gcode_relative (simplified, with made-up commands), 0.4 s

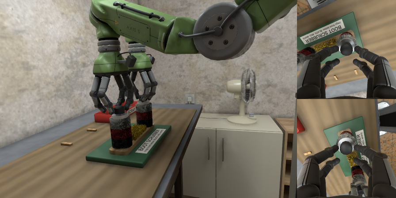R 423 -37 148, 0 0 -100, -96 28 0, 34, tips 19 -25 146, 18 25 146, -18 25 146, -18 -25 147. L 435 119 148, 0 0 -100, 38 92 0, 35, tips 19 26 147, 18 -26 146, -18 -25 146, -18 25 146. Base. Camera 151 604 267, 34 -92 -18, -94 -34 -6

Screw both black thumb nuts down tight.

T1 G91 G1 X-13.8 Y-3.6 Z-0.3 A0.0 B0.3 C49.7 S34.7
T2 G91 G1 X-2.0 Y15.0 Z-0.2 A0.2 B-0.4 C49.5 S35.1
